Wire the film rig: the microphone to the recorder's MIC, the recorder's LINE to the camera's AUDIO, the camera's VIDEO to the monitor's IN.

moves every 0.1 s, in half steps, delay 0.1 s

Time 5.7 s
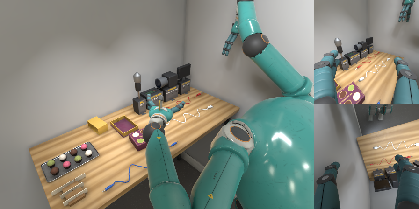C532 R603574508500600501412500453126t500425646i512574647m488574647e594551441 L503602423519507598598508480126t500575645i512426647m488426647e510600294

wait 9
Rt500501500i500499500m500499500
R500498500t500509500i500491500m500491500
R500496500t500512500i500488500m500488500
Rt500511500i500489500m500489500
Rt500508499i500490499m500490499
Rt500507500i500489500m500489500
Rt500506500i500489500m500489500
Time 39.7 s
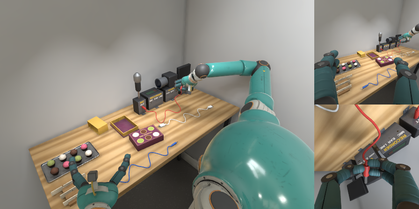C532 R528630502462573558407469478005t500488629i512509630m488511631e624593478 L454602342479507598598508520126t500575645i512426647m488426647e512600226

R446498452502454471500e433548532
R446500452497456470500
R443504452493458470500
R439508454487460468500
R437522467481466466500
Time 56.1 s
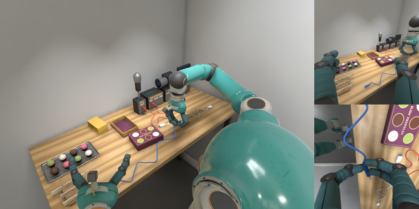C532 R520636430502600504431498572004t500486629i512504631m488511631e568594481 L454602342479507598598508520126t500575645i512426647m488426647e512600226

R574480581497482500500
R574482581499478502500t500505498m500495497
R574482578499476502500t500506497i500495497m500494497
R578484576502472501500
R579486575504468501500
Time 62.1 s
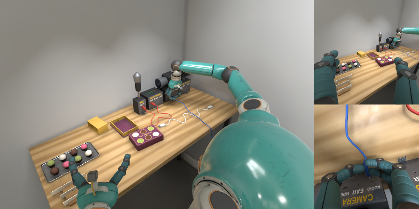C532 R523654518495600508410499457003t500487630i512505632m488511632e594601485 L454602342479507598598508520126t500575645i512426647m488426647e512600226

hold
hold
hold
hold
hold
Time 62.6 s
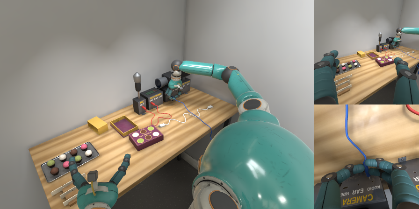C532 R523654518495600508410499457003t500487630i512505632m488511632e594601485 L454602342479507598598508520126t500575645i512426647m488426647e512600226

hold
hold
hold
hold
hold
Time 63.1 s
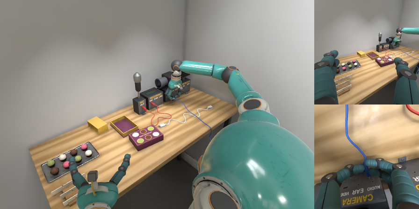C532 R523654518495600508410499457003t500487630i512505632m488511632e594601485 L454602342479507598598508520126t500575645i512426647m488426647e512600226

hold
hold
hold
hold
R500498500
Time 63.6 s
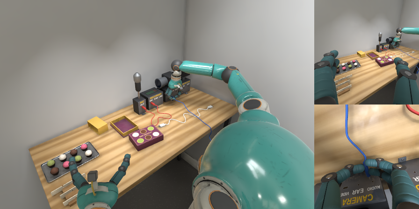C532 R523654518495600508410499457003t500487630i512505632m488511632e594601485 L454602342479507598598508520126t500575645i512426647m488426647e512600226

R505492496
R512480491
R523462480503500500500
R536444469504500501500
R541434466509500504500
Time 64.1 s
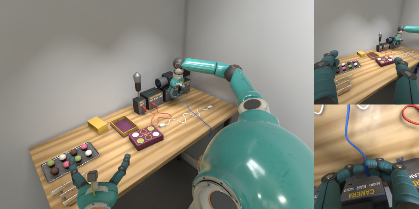C532 R526648515495599510410500457003t500487630i512505632m488511632e598599485 L454602343479507598598508520126t500575645i512426647m488426647e512600226

R544430465514502508500
R541428469520502510500t500507496i500493496m500492496
R538424473526502512500i500494496m500493496
R531422478529502512500
R530422483530502513500t500506497
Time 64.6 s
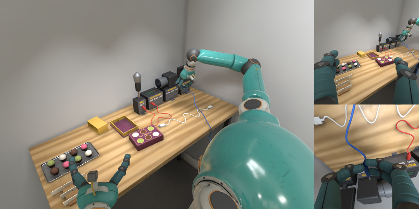C532 R537628507487595529409500458003t500487630i512505632m488511632e615589480 L454602342479507598598508520126t500575645i512426647m488426647e512600226

R528422486531502516500
R526422489532504517500
R527420490532504514500
R527422490532504514500
R526422492529504514500
